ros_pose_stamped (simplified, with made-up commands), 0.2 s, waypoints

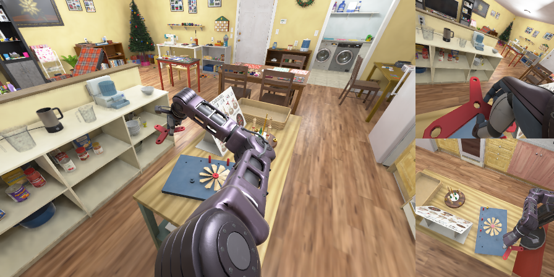R 284 -638 321, 26 12 -96, 40 -92 -1, 15, tips 13 16 91, 15 50 92, 5 38 53, -8 36 47, -18 35 43. Base. Head -83 36. Camera 60 -91 702, 10 -80 -59, -99 -12 0
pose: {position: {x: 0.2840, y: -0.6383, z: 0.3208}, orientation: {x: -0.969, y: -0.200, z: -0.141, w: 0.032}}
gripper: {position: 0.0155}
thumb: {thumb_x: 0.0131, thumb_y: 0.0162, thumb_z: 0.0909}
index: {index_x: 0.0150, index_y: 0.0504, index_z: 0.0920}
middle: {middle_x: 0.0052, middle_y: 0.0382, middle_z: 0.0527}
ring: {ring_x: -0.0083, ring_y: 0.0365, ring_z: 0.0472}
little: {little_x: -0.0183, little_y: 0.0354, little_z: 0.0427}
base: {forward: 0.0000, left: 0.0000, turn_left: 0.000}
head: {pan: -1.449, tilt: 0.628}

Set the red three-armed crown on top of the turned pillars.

pose: {position: {x: 0.2852, y: -0.6382, z: 0.3203}, orientation: {x: -0.969, y: -0.200, z: -0.141, w: 0.032}}
gripper: {position: 0.0000}
thumb: {thumb_x: 0.0126, thumb_y: 0.0181, thumb_z: 0.0898}
index: {index_x: 0.0161, index_y: 0.0443, index_z: 0.0893}
middle: {middle_x: 0.0052, middle_y: 0.0379, middle_z: 0.0528}
ring: {ring_x: -0.0085, ring_y: 0.0362, ring_z: 0.0469}
little: {little_x: -0.0178, little_y: 0.0350, little_z: 0.0427}
base: {forward: -0.0034, left: 0.0000, turn_left: 0.000}
head: {pan: -1.447, tilt: 0.628}
